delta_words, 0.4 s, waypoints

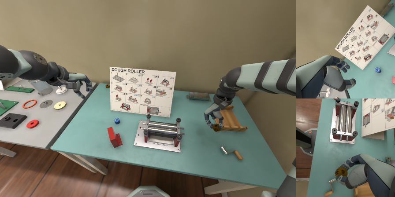R 309 440 255, 35 70 -62, -48 70 53, 21, tips 13 23 104, 19 57 105, 5 57 105, -8 36 47. L -263 310 338, 0 100 0, -17 0 -99, 30, tips 13 -18 104, 20 -60 105, 5 -60 105, -8 -34 55. Base. Camera 1481, 0 71 70, 100 0 0

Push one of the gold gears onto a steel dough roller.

R left 1 up 1 near 1 tipaway 0 close 15t503528488i498485495m500485494r500499501 L left 1 near 1 tipaway 0 close 1t500500500i500500500m500500500r500501500 B545520625
